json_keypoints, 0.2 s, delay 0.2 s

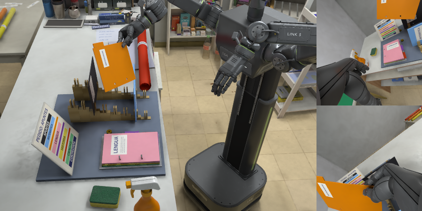R 627 -143 347, 72 60 -34, 46 -79 -41, 0, tips 13 34 103, 20 42 106, 5 42 105, -9 36 47, -18 35 42. L 444 222 306, 0 0 -100, -100 0 0, 81, tips 13 10 103, 18 -89 104, 3 -90 105, -11 -90 102, -24 -88 86. Base. Camera 1165 801 990, -45 -60 -66, -80 59 1
{"right": {"points": [540.0, -214.9, 388.7, 622.1, -135.0, 351.6, 631.2, -150.8, 343.3], "thumb": [12.6, 34.4, 103.4], "index": [20.2, 42.0, 105.5], "middle": [4.9, 42.4, 104.6], "ring": [-8.9, 35.8, 46.7], "little": [-18.5, 35.4, 42.4]}, "left": {"points": [444.1, 221.8, 425.9, 393.6, 221.8, 305.9, 494.2, 221.9, 305.8], "thumb": [12.6, 10.3, 103.3], "index": [17.8, -89.0, 104.3], "middle": [3.4, -89.5, 105.2], "ring": [-10.6, -90.1, 102.1], "little": [-23.7, -87.9, 85.7]}, "base": [0.0, 0.0, 0.000]}

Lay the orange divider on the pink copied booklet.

{"right": {"points": [532.1, -144.6, 353.0, 627.3, -75.3, 328.1, 632.1, -89.5, 314.8], "thumb": [19.5, 74.1, 73.6], "index": [12.1, 17.4, 90.6], "middle": [3.0, 22.8, 89.9], "ring": [-9.1, 36.0, 46.5], "little": [-18.1, 35.4, 42.4]}, "left": {"points": [443.9, 222.4, 425.7, 393.3, 222.3, 305.8, 493.9, 222.4, 305.6]}, "base": [0.1, 0.0, 0.000]}
